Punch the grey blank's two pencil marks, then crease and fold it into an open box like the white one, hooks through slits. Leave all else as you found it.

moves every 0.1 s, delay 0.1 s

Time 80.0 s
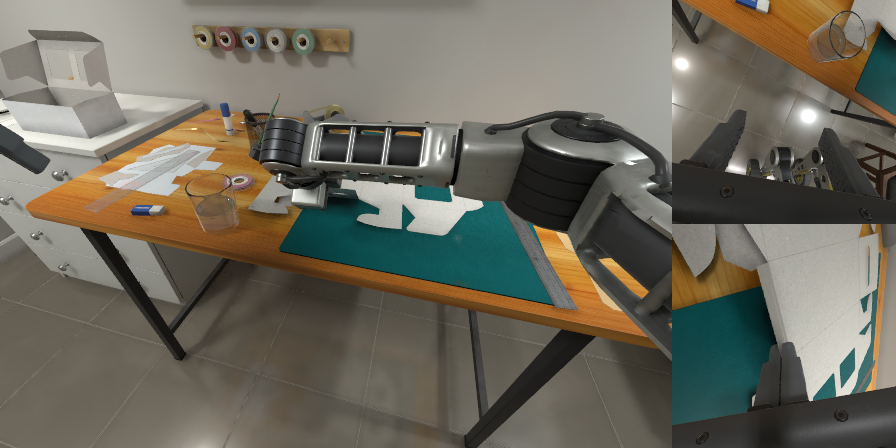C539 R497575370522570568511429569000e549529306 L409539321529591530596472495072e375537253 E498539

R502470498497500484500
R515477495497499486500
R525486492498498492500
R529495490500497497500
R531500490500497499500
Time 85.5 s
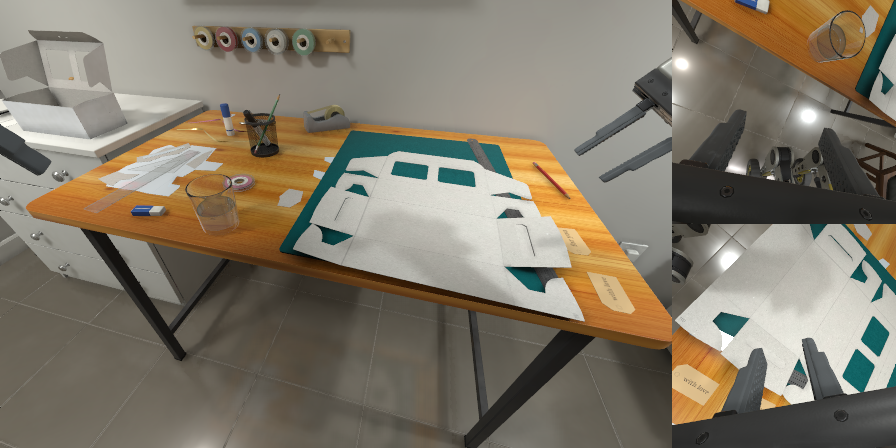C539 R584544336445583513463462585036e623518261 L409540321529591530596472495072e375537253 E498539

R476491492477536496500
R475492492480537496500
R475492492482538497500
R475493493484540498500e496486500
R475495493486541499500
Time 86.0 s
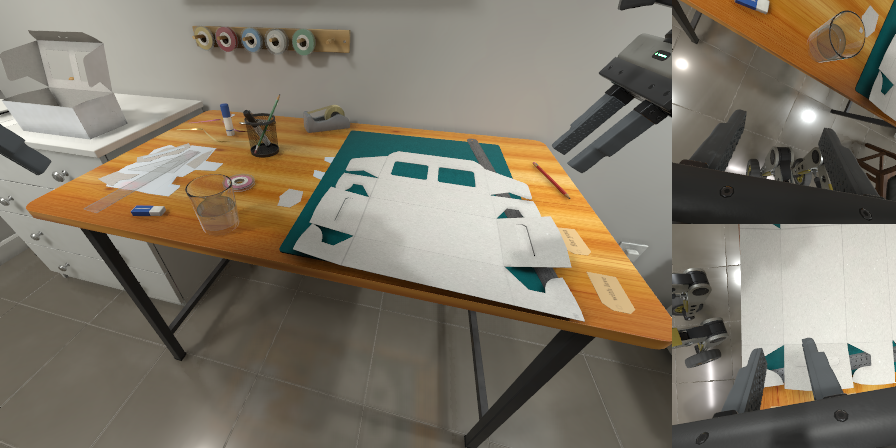C539 R571539332459591512528500596036e620511263 L409540322529591530596472495072e375537253 E498539

R475496493489541501500
R476497494490542503500
R476497494492542505500
R475498494493542506500e496488498
R476499494494542508500e496487497
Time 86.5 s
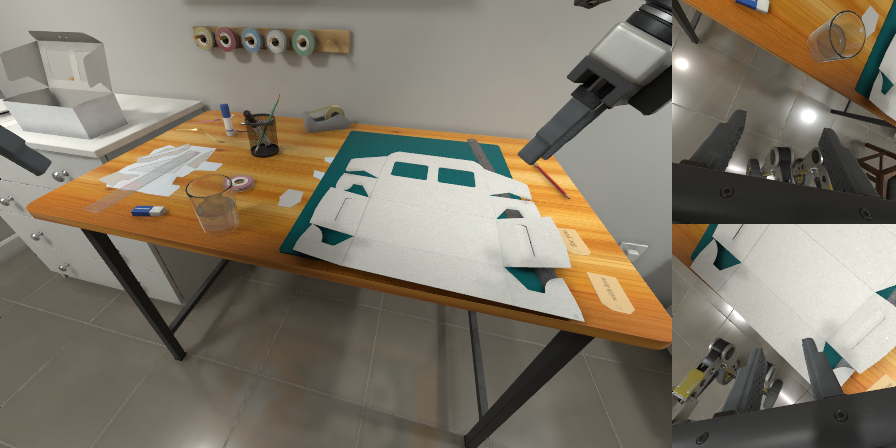C539 R557537328469592522586518547036e618506262 L409540321529591530596472495072e375537253 E498539

R478500495496539509500e497489497
R487500497498524506500e498494499
R495500499
hold
hold
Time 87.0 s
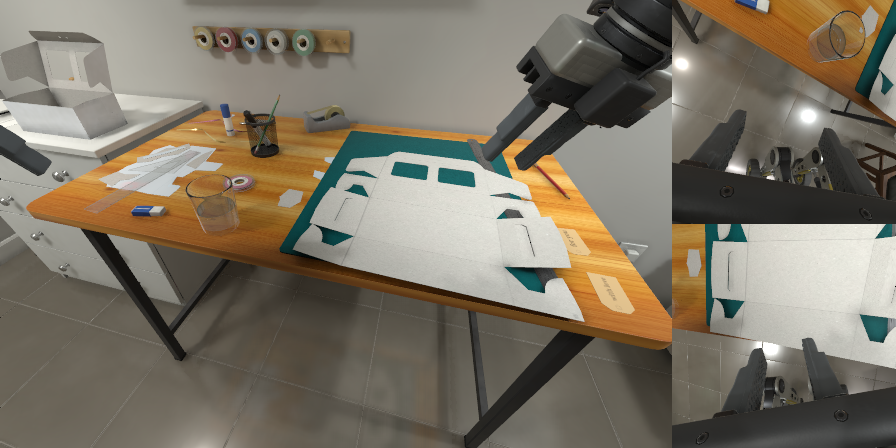C539 R550537327472591531596528504036e617503262 L409540321529591530596472495072e375537253 E498539

hold
B500500505
B500500515
B500500526
B500500536
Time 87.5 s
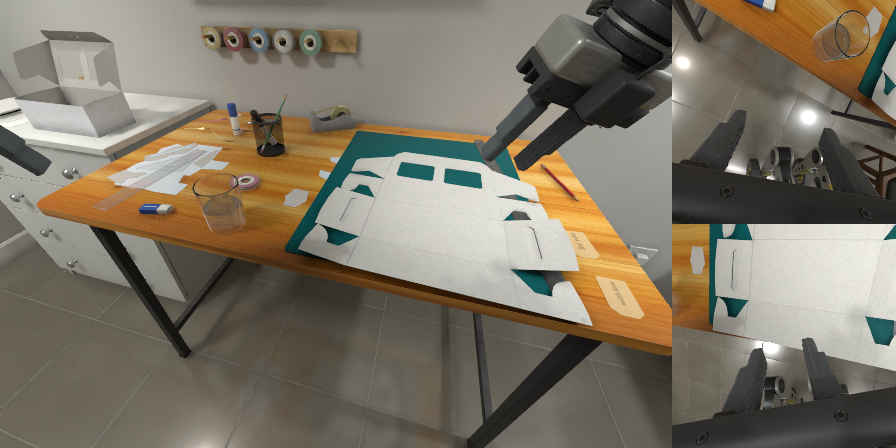C539 R550537327472591531596528504036e617503262 L409540321529591530596472495072e374537253 E498539

L499500499 B500500546
R499500500 B500500554
B500500561
B500500568
B500500573
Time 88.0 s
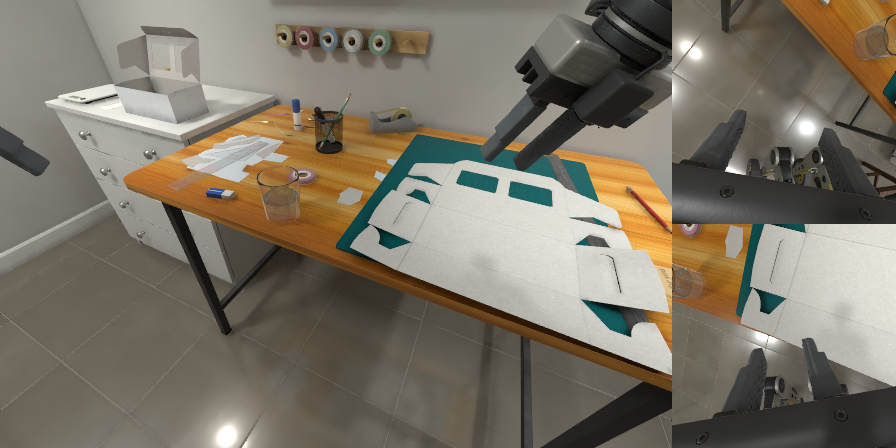C539 R549537327472591531596528504036e617503262 L409540321529591530596472495072e374537253 E498539

B500500576
B500500578
L499500499 B500500579
B500500578
L500500500 B500500576
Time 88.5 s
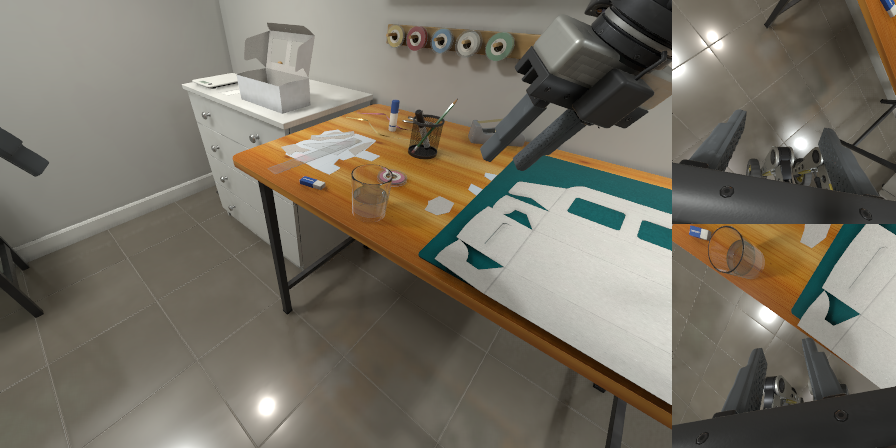C539 R549537327472591531596528504036e617503262 L409540321529591531596471495072e374537252 E498539

B500500572
B500500567
B500500561
B500500553
B500500544
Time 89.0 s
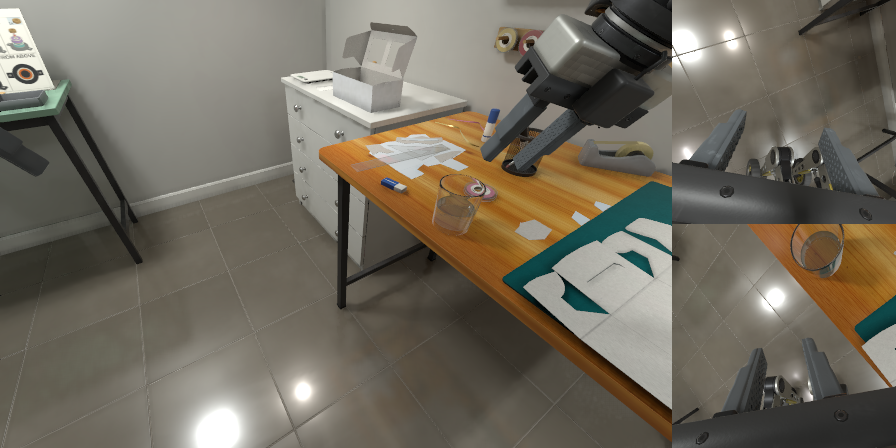C539 R549537327472591531596528504036e617503262 L409540321529591531596471495072e374537253 E498539

L501500501 B500500534
B500500525
R501500500 B500500514
L501500500 B501500505
R501500500 B507500500
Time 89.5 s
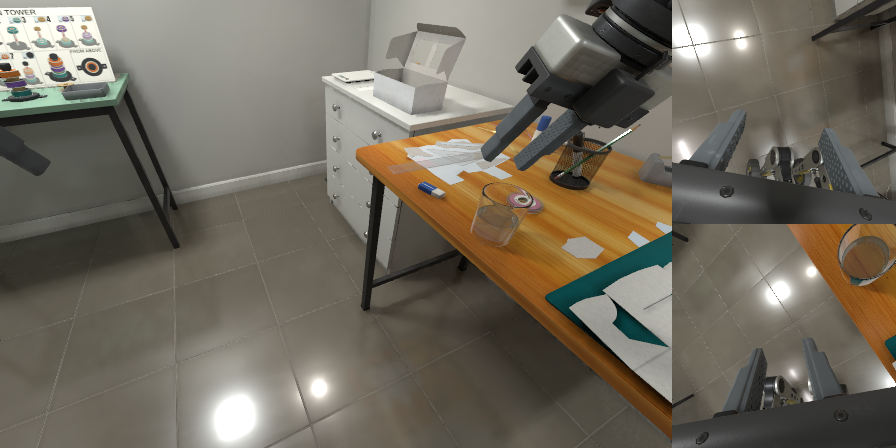C539 R550537327472591531596528504036e617503262 L409540321529591531596471495072e374537253 E498539

B517500499
B527500500
B536500500
L500500501 B544500500
B551500500
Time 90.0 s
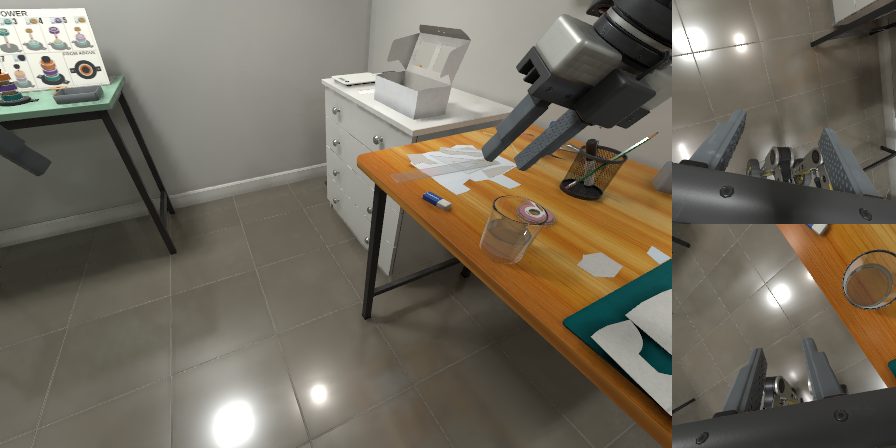C539 R550537327472591532596528504036e617503262 L409540321529591531596472495072e374537253 E498539

B557500501
B562500501
B566500500
B568500500
B568500500
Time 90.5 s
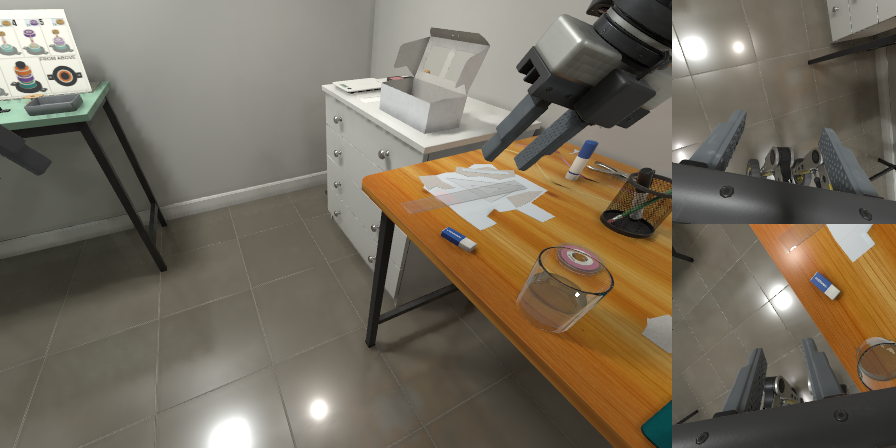C539 R550537327472591531596528504036e617503262 L409540322529591530596472495072e375537253 E498539

B567500500
B565500500
B561500500
B556500500
B550500500
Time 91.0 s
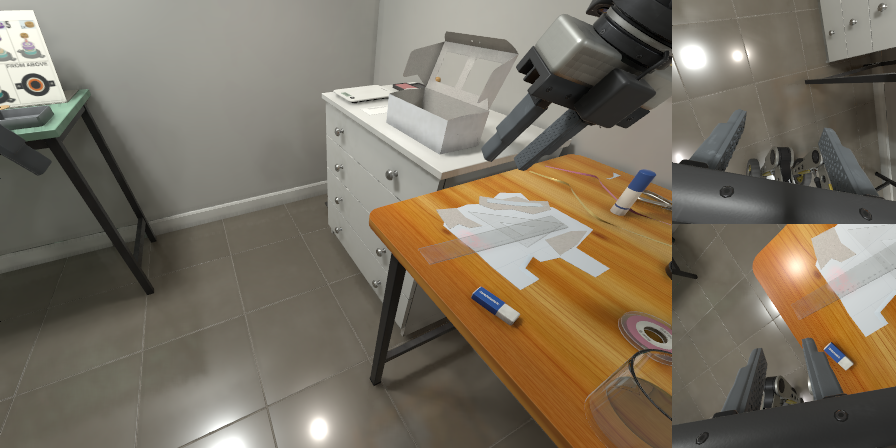C539 R550537327472591531596528504036e617503262 L409540321529591530596472495072e375537253 E498539

B543500501
B534500501
B525500500
B515500500
B506500500
